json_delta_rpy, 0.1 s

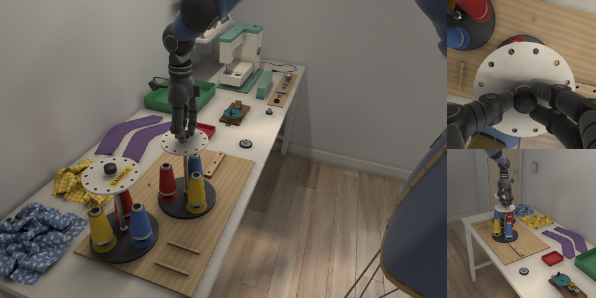R 734 133 1019, 0 -1 -100, 42 -91 0, 17, tips 0 -20 175, 15 20 177, -15 20 177. Base. Camera 223 684 1503, 45 -67 -58, -81 -58 4

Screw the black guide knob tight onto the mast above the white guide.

{"arm": {"position": {"x": 1.0, "y": -0.7, "z": -0.1}, "rotation": {"roll": 0.2, "pitch": 0.1, "yaw": -11.1}, "grip": 0.01, "thumb": {"thumb_x": 0.0, "thumb_y": 2.9, "thumb_z": -1.9}, "index": {"index_x": 0.0, "index_y": -2.1, "index_z": -2.0}, "middle": {"middle_x": 0.0, "middle_y": -2.1, "middle_z": -1.1}}}
